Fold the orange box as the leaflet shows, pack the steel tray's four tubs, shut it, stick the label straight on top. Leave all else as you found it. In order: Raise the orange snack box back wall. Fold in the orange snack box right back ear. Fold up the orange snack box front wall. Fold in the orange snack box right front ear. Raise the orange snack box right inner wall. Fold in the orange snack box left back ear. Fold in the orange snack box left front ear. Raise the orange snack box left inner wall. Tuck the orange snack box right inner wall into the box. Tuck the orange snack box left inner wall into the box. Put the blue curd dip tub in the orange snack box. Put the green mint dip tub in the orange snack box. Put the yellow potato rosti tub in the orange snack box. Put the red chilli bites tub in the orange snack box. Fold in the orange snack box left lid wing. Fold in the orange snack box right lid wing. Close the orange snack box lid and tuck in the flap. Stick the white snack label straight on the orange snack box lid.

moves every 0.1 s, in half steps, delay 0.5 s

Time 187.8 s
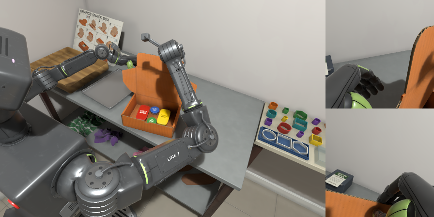C545 R509610429483589542545469584000t515543621i518554624m505556624r488558622l474567609e536620333 L480643445558570459434510425050t515487624i521422625m504422625r487421622l472419610e370636416

Rl499495499 L465446523t500481500i500509499m500505499
Lt500494500i500500501m499500500
L502498496t500499500i500499500
Lt499502500i500495500m500498501
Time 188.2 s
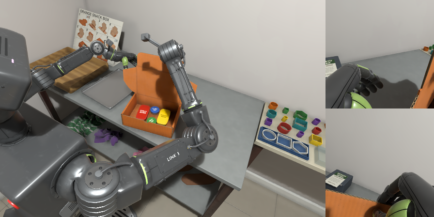C545 R509610429483589543546468583000t515543621i518555624m504556624r488558622l474566609e536621333 L473640451558570459434510425067t516500623i521418625m504418625r487417622l472415610e367635416

Rt501518492i501487494m501492496r500493497l500497500 L501498498
Rt500506498i501496499m500497499r500498499l500499500 Lt500499500i500499500
R503512499t500499500i500501500m500501500r500501500l500501500
R503510499t500497500i500502500m500503500r501503500l500503500
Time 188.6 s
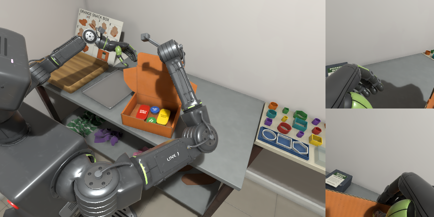C545 R509610429484589543546468583000t515543621i518554624m504556624r488558622l473565609e536621333 L466630457558570459434510425046t516484624i521424625m504422625r487419622l473417610e365629417

R503508499t500499500i500500499m500500499r501500500l499500500
R501502498t500499500i500502500m500502500r500502500l499502500
R500492496t500493500i500507500m500506500r500508500l499505500
R505470485t500486502i501510501m500509501r500509499l500507500
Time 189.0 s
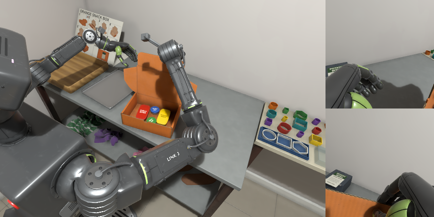C545 R509610429484589543546468583000t515543621i518555624m504556624r488558622l473566609e536621333 L466630456558570459434510425052t515487624i521420625m504420625r487419622l473417610e365629417

R514448469t500487502i502508501r499506499l500506500
R540446457501496507500t500487502i502510501m500509501r499508499l500506500
R563460450502490514500t500493501r499505500l499502500 L499490493502500501500t500499500r500503500l500503500
R588474444503488521500t500490501i501510500m500510500r500509500l499505500 L502456477512496503500t500492500i500504500m500502500
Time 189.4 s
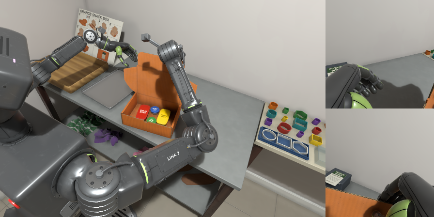C545 R510611429484589542547469583004t515540622i518557624m504559624r488561623l473569609e536621333 L466631457558570459434510425052t515487624i521420625m504420625r487419622l473417610e365629417

R601486444504488524500t500495500i501505500m500505500r500504500l500501500 L503418460523492508500t500495500i500505500m500505500r500505500
R604506451504490524500t500492500i501508500m500508500r500508500l500506500 L502398448528490511500t500496500i500505500m500505500l500503500
R601526463502494525500t500495500i500504500m500504500r500504500l500503500 L505400447528488511500t501491499i500505500r500505500l500505500
R597548481500498524500t500494500i500505500m500505500r500505500l500505500 L517414453527486508500t500497500m500504500l500502500
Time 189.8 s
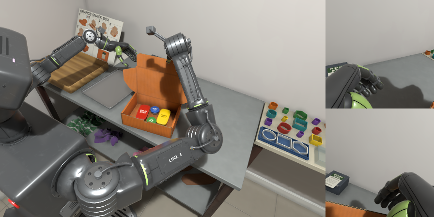C545 R513603424482589542547470583027t515526624i520568625m504568625r488569622l473576609e538617330 L466630457558570459434510425052t515487624i521420625m504420625r487419622l473417610e365629417

R594564493498500523500t500495500i500504500m500504500r500504500l500504500e504524478 L536432455524486509500t500491498i500505499m500504499r500503500l500504500
R592572497498502523500e501520487 L560452457522484510500t499501500i500502500m500503500
R588574497498504523500i500503500m500503500r500503500l500502500 L578470457519480511500t500493499i500504500m500502500r500502500l500504499
R566580504498504519500 L591482456519478511500t500502501i500501500m500502500e597450496
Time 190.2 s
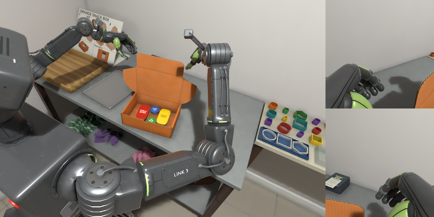C545 R536601412462583542544476586048t515516624i521579625m504579625r487579622l473581609e544620318 L466614449555579475438519424042t515481624i521425625m504425625r487424622l473422610e362621418

R539586516497502512500 L591488461520480509500t501493499i500503499m500502499e600454489
R509594528 L557492476513488506500t500504501i500499500m500501500
R488592534 Lt500503501i500499501
R482558525500502500500
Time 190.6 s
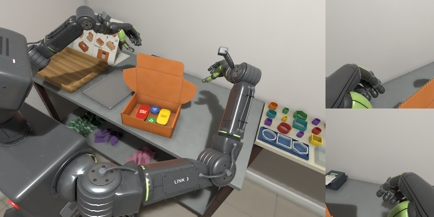C545 R556615410448575541548486587058t514510624i521583625m504583625r487584622l472586609e545626312 L476601440551586496446529421031t515475623i521429625m504428625r487428622l473426610e370610420

hold
R496498498
L500498496
hold
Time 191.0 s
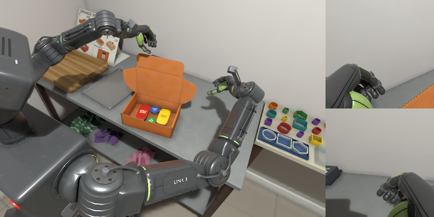C545 R564635415442571540550491586060t515510624i521584625m504585625r487585622l472587609e543631315 L492599434545589511453534418027t515473624i521431625m504430625r487429622l473428609e389601418

hold
R496496500 L495500502
R495494502 L493500501
hold
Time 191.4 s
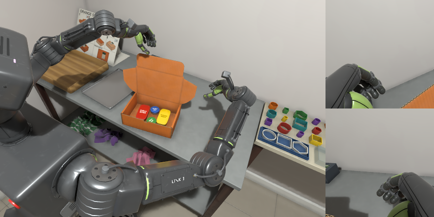C545 R562639417442571541550491586060t515510624i521584625m504585625r487585622l472587609e542635315 L491600435546588511453534418031t515476625i521430626m504430625r487429622l473428609e389601418

L496498500500498500500
R496498498
hold
R495498506501494498500 L499504497500498500500t500497500i500502500r500503500l500502500
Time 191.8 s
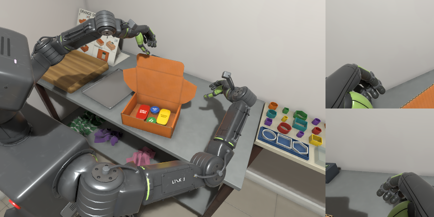C545 R562640417442571541550491586060t515510624i521584625m504585625r487585622l472587609e542635315 L491600435546588511453534419031t515476625i521430626m504430625r487429622l473428609e389601418

R493500521503482499500 L502512492498492499500t500491498i500505499m500502499
R488502534503474499500 L505522489498488499500t500496499i500502499m500501500
R487504538503472499500 L507526490497486501500t500499500i500502500m500502500r500503500l500502500
R486502525503480499500 L510532489497484501500t500501501i500501501m500504501l500503500
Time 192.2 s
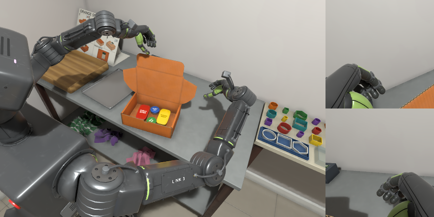C545 R562640417442571541550491586060t515510624i521584625m504585625r487585622l472587609e541635316 L491600435545588511454534418031t515476625i521430626m504430625r487429622l473428609e389601418

R490498507502492501500 L510538483497480501500t500497500i500502500m500501500r500504500l500504500
L508528482497484501500t500501500i500501500m500501500r500502500l500501500
L502510490499492502500t500495499i500504499m500502499r500503500l500503500
R496498498 L498500499t502482494i499511497m500506498
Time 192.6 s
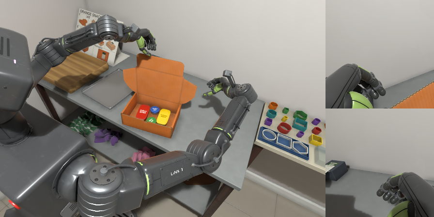C545 R561640422438571533538490592060t515510624i521584625m504585625r487585622l472587609e539631324 L492604434545588513459533415023t515470623i521434625m504431625r487432622l473430609e390602418

Lt500499500i500501500m500502500r500501500
Lt501491497i500505498m500503499
Lt501485494i500508497m500504499r500504500l500504500
Lt501486495i500508498m500504499r500500499l500500501
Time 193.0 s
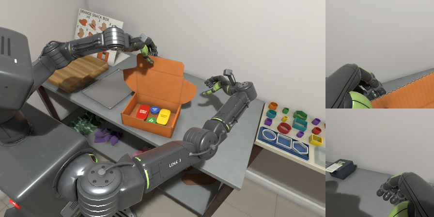C545 R560641424435570530532489594060t515510624i521584625m504585625r487585622l472587609e536625331 L494610431542589516469531410021t515470624i521435625m504433625r487436622l472433609e396604417

Lt501490496i500506498m500503499r500504500l500503500
Lt503480489i499515494m500505498
Lt503479488i499516493
Lt503478488i499517493m500504498
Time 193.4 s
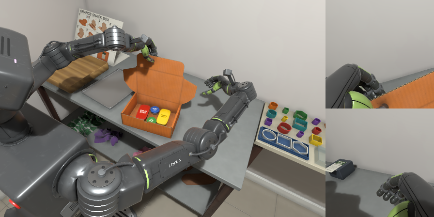C545 R560641425435570530532489594060t515510624i521584625m504585625r487585622l472587609e536625331 L494611431542589517470531410006t516461622i521442623m504438624r487437622l472436609e396604417

Lt503477488i499519492m500506498r500502500l500503500
Lr500502500
Lt503477487i499521491m501507498r500503500l500503500
L495500497t503476487l500502500
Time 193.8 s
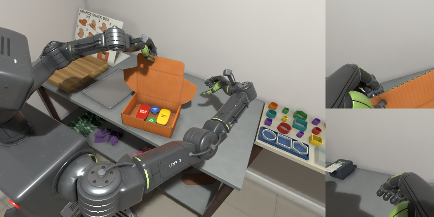C545 R560641425435570530532489594060t515510624i521584625m504585625r487585622l472587609e536625331 L494611431542589517469531410000t516455620i521442624m504443622r487442622l472439609e396604417

L495506496i499522490m501507497r500502500l500502500
L496506494
L497506496t500474486m500507497r501506497l501502500
hold
hold
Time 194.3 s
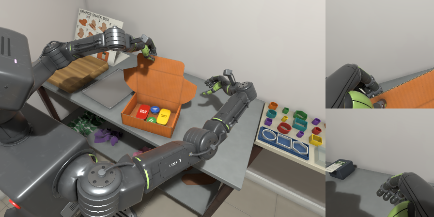C545 R560641424435570530532489594060t515510624i521584625m504585625r487585622l472587609e536625331 L495611431542589517469531410000t516454620i519443624m504443623r487444622l472442609e396604417

hold
L497508501
L498510499i496523489l502502499
hold
